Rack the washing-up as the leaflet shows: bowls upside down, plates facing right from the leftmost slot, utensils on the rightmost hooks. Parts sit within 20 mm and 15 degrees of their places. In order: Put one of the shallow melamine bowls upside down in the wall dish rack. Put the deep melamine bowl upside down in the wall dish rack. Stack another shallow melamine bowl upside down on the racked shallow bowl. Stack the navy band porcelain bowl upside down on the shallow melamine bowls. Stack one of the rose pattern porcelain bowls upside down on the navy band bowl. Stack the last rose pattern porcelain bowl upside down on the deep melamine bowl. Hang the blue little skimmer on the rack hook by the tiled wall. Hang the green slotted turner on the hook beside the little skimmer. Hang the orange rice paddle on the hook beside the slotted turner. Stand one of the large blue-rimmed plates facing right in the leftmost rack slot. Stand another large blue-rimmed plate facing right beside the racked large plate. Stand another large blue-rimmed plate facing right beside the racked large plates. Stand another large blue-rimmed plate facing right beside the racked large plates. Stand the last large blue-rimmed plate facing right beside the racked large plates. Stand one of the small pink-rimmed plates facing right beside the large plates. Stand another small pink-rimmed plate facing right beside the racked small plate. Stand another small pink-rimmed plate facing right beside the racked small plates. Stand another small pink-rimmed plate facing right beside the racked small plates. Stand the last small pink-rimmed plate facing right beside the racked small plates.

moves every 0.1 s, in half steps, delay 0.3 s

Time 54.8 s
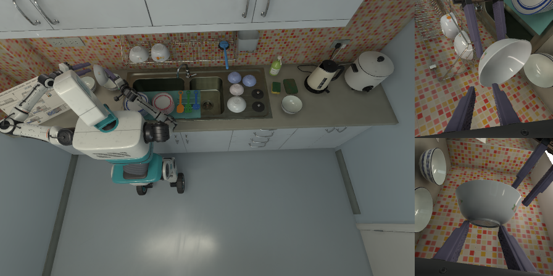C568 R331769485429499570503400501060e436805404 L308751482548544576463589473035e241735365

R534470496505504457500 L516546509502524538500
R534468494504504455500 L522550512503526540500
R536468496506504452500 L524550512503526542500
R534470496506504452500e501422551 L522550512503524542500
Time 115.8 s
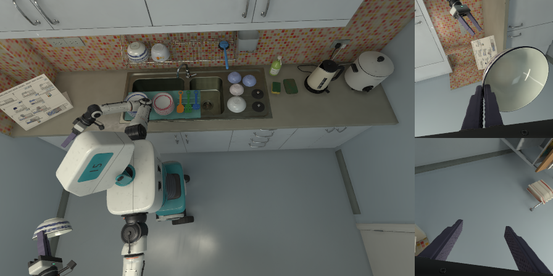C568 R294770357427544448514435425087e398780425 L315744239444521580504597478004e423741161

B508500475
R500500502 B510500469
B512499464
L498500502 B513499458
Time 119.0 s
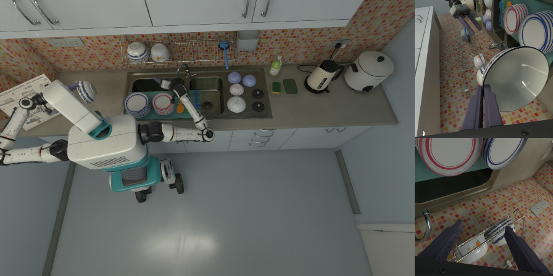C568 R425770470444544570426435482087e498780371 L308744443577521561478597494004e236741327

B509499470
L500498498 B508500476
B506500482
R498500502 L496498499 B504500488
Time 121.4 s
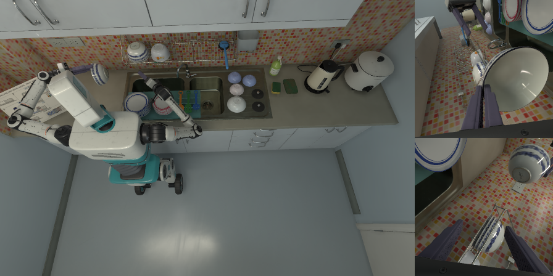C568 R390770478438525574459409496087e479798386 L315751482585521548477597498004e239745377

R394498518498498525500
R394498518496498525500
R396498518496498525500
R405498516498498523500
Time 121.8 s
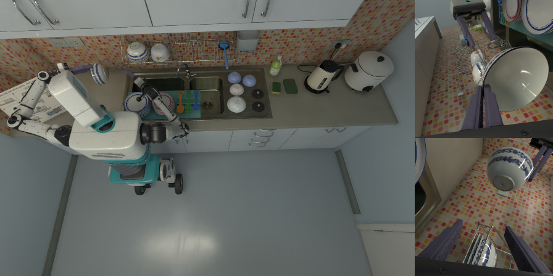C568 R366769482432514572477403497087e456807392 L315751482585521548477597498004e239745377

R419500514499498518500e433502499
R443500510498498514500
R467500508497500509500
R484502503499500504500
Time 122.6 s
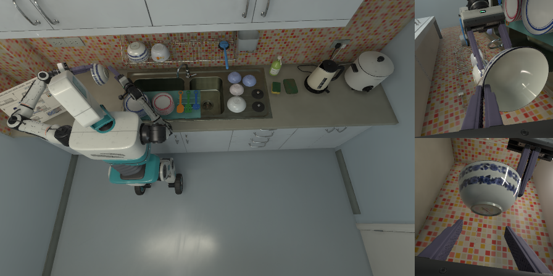C568 R337769487429500570500400500087e427810393 L315751482585521548477597498004e239745377

hold
R502500502
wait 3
R490500500
R475500498
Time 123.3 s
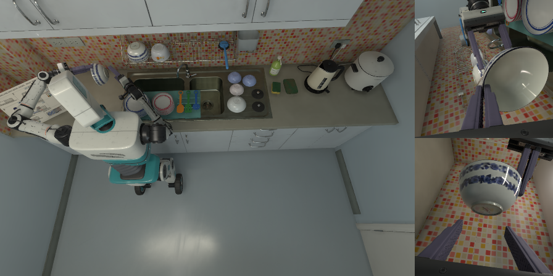C568 R338769487429500570500400500087e428810393 L315751482585521548477597498004e239745377

R465500498500498500500
R461500497
R471498497
R483500497
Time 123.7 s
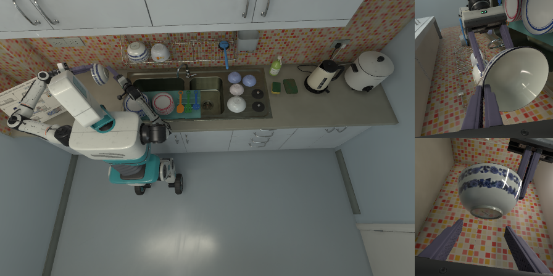C568 R334769487429500570500400500087e425810393 L315751482585521548477597498004e239745377

R493500497
hold
R500500500
R500500500500500502460
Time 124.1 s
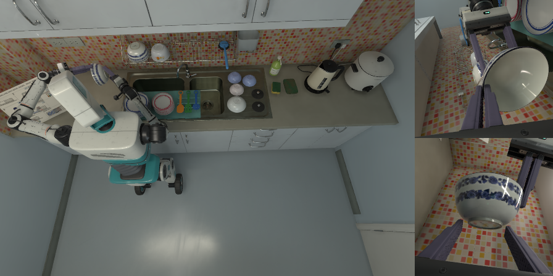C568 R329769486428500570500400500087e420809393 L315751482585521548477597498004e239745377

R500500500500500502460
R500500500500500500460
R500498500500500500460
R500500500500500500490
R500500500500500500490
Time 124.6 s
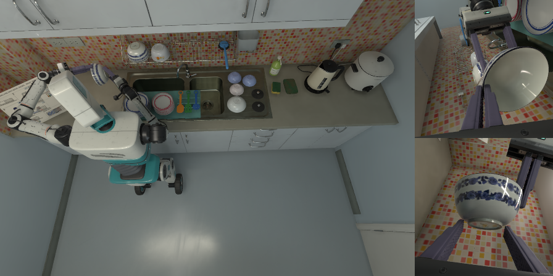C568 R329769486428499570501400500073e420810392 L315751482585521548477597498004e239745377

R500500500500500500490
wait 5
L500498498500500500531
hold
hold
L500500500
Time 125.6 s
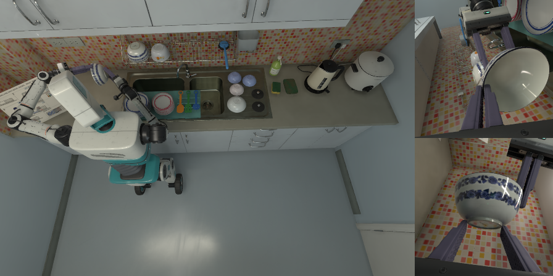C568 R329769486428499570501400500069e420810393 L315751482585521548477597498005e239745377

hold
hold
L498500498
L491498495
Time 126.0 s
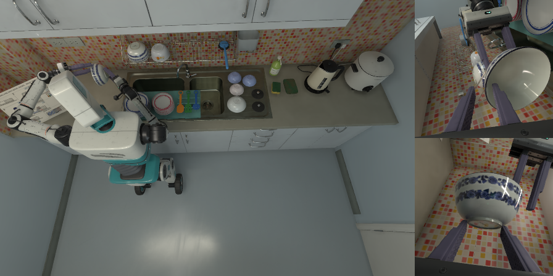C568 R329770487428500570500400500069e420810393 L315751482585521548477597498036e239745377

R506496499 L476494490
R516496501500500500500 L461492486
R531494503501500494500 L448492479500502500500
R545484504504502485500 L438492468496506503500
R555476503504504475500e543484535 L439488452493512509540
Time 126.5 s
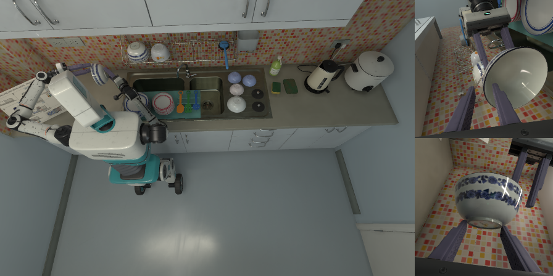C568 R329769486428500570500400500069e420810393 L312751481585521548477597498036e238745375

R562466497504504467500 L444484435492518514540
R566462495507504458500 L452480419489524518540
R566460495506504454500 L457478406486530523540
R566458495506506454500 L463478405484530523540
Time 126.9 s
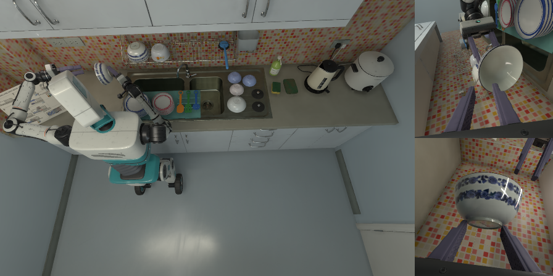C568 R338767487430508571488401499069e428808398 L299748474587525544474597497036e237743370

R568456496508506454500 L469480414485528521540
R568456494508506454500 L474486431489524516500
R570456494506506454500 L484490454492516512500
R570456496506506452500 L492494475495510507500
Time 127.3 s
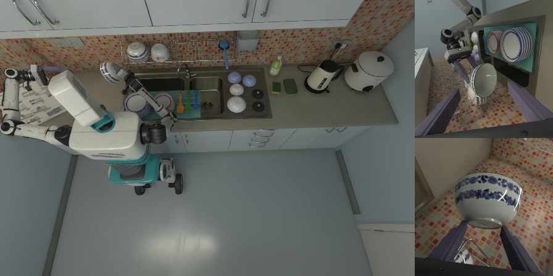C568 R353758486438528574455411496069e436797412 L289744454588541523459591495109e237741368

R570456496506506452500 L498498490
R570458496506506454500
R573458498506504454500e537416528
R580460505507504456500e564410517
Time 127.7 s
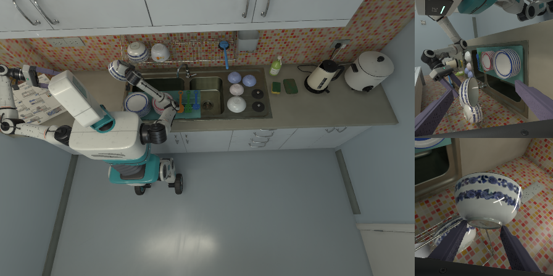C568 R369748484455544578425434494069e442780424 L285741443586550510450587495128e237740370

R588468513507504460500e585408502
R595478522506504462500e595416486 L500500500
R601484531504504467500e579448478
R594486541503504471500e559474478 Le502496500
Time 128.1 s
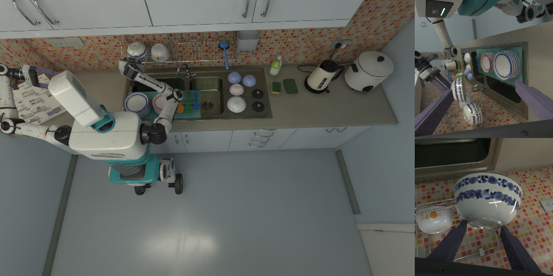C568 R385739484475552582407465494069e451761430 L285741443586550509450587495128e237740370

R580490553504504475500
R560492567505502483500
R537496583503502491500
R519500596501502496500
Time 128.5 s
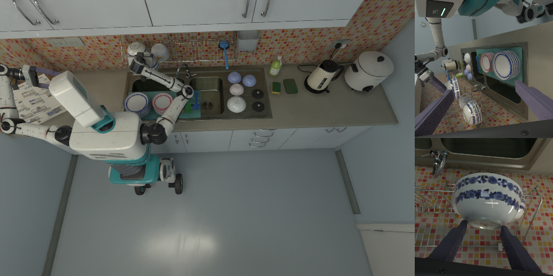C568 R407736491492554584400491496069e468749426 L285741443586550509450586495128e237740370

R505502601
R499508591
R497514578
R495516556
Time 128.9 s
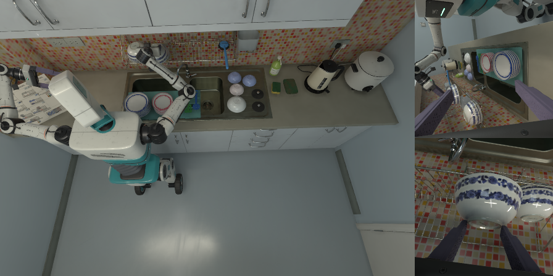C568 R416735509498554584400500498069e469747426 L285741443586550509450586495128e237739370

R496516533
R494510515
R495504505
hold
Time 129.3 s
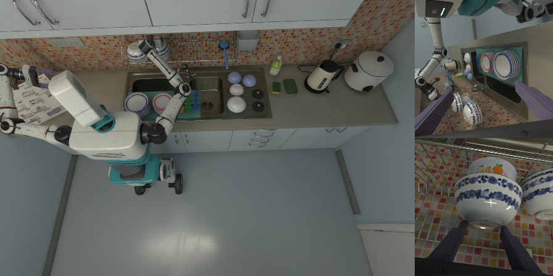C568 R417738527498553585400500498069e463747429 L285741443586550509450586495128e237739370

hold
R500498498
hold
hold
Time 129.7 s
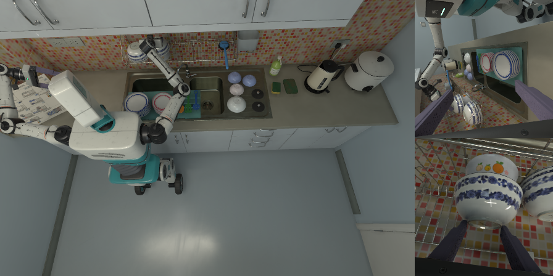C568 R416740529498553585400500498069e462747429 L285741443586550509450586495128e237739370

R500496498
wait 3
R498506500
R498516502498498500500
R499528504496498499500
R501536504496500499500
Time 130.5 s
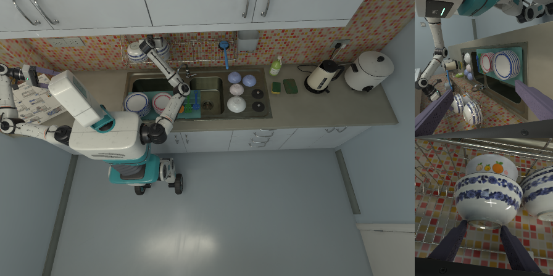C568 R416740529498553585400500498069e462747429 L285741443586550509450586495128e237739370

R499538504496500499500
R498536502496500501500
R498528500498500500500
R500522500500500500518
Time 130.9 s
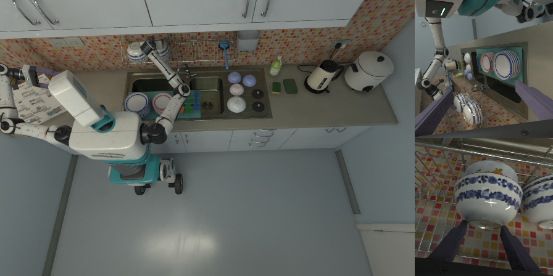C568 R416746530498555583400500497069e462750429 L285741443586550509450586495128e237739370

R500514500
R500508500
hold
hold
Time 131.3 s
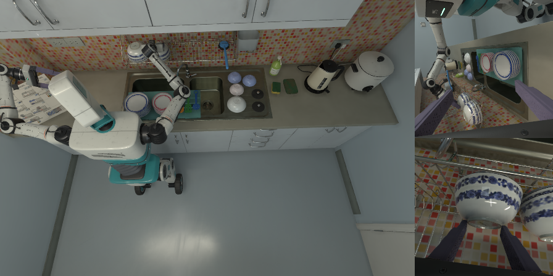C568 R416753530498557582400500497069e462753429 L285741443586550509450586495128e237739370

hold
hold
hold
R500502500
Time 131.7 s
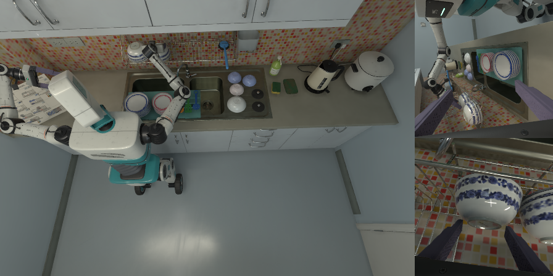C568 R416754530498557582400500497087e462754428 L285741443586550509450586495128e237739370

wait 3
R500494498
R499486494
R499476482
R500472464
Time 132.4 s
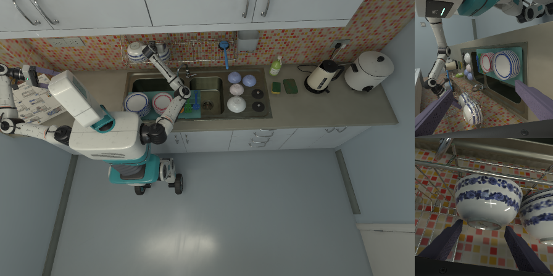C568 R416754530498557582400500497087e462754428 L285741443586550509450586495128e237739370

R500474439
R498480419
R490488406499500504500
R479496404496500511500
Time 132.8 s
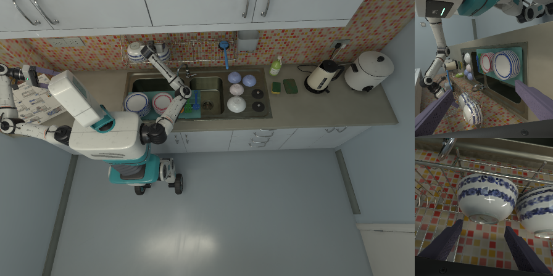C568 R415749524498557582400500497087e464753428 L285741443586550509450586495128e237739370

R459502416495498519500
R435506430495498531500e494522499
R415510440493496542500
R408512447492496546500
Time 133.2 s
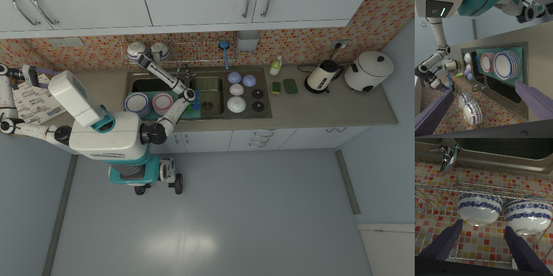C568 R412746504494557582400494497087e469755425 L285741443586550509450586495128e237739370

R423514452489496540500
R449516454485496531460
R492524455476496514460
R529532456467496498460e524478496
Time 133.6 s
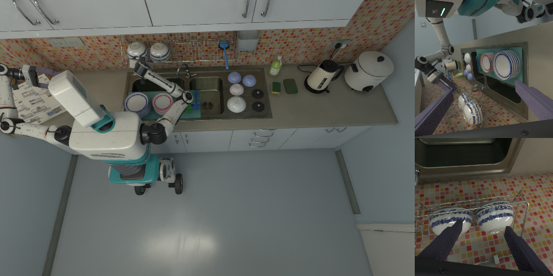C568 R394748490474556579407464495087e465762425 L285741443586550509450586495128e237739370

R560536459461496484500e550442494
R578538458455496477461e566430485
R584536457455494477500e559426480
R586534457455494477500e556430474
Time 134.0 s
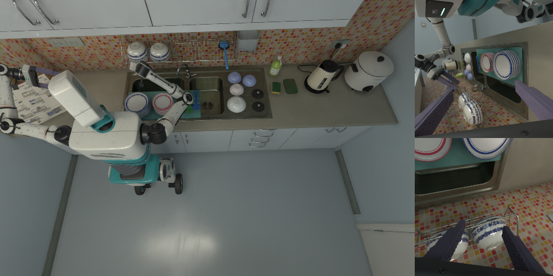C568 R395754481469569566410457502066e465764425 L285741443586550509450586495128e237739370

R588534456455496477500e546432474
R584532455455496477500e534442476 Le500500500
R580536456457494477500e523452480
R571540463460494479500e516464485
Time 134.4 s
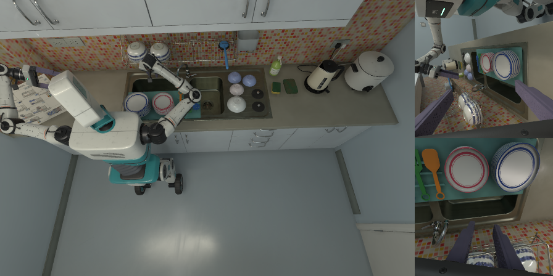C568 R414762471481591538403476510038e479748420 L285741443586550509450586495128e237739370

R547552476469498483500e507478493
R518566489480498489500e502488498
R488582502489498494500e496494503
R469594511e491504508
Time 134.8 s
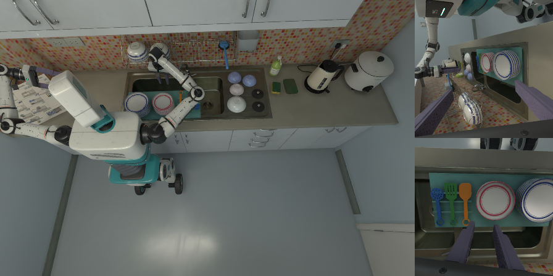C568 R430771462496600507401495510038e485738416 L285741443586550509450586495128e237739370

R460600515e484522515
R458598517
R460592515
R466580514
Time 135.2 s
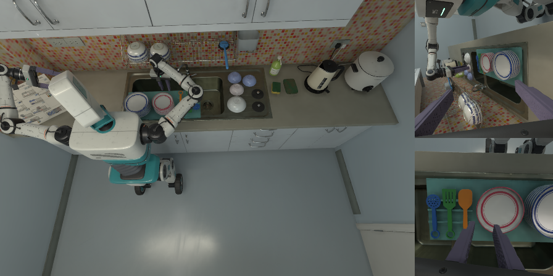C568 R427790463500600499400500510038e484737416 L285741443586550509450586495128e237740370

R475556510
R485534507
R492516503
hold
